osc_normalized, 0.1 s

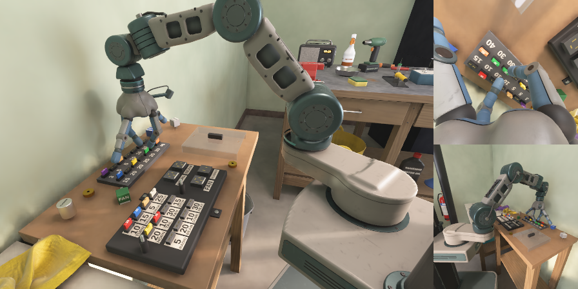R 606 230 57, 0 0 -100, -48 88 0, 160, tips 0 -126 136, 18 0 158, 0 126 136, -18 0 157. Base. Camera 20 482 387, 63 -60 -50, -69 -72 -2

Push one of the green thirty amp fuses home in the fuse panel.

[0.000, 0.000, -0.026, 0.000, 0.000, 0.000, -1.00, 0.000, 0.000, 0.000, 0.000, 0.000, 0.000, 0.000, 0.000, 0.000, 0.000, 0.000, 0.000, 0.000, 0.000, 0.000]
